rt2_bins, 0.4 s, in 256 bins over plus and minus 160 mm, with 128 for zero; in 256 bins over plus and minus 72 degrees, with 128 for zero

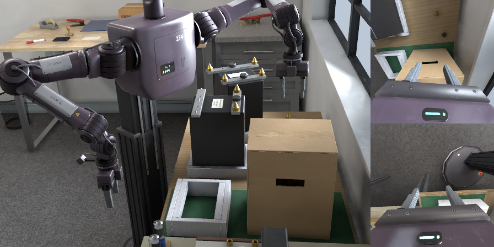R 179 -368 890, 0 1 -100, -63 77 0, 70. L 447 288 1102, 10 -9 -99, 89 46 5, 58. Base. Camera 1282 -1053 1790, -65 61 -45, 71 70 -7

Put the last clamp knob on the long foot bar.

0 128 128 128 128 128 128 92 130 129 129 125 130 155 120 128 128 128
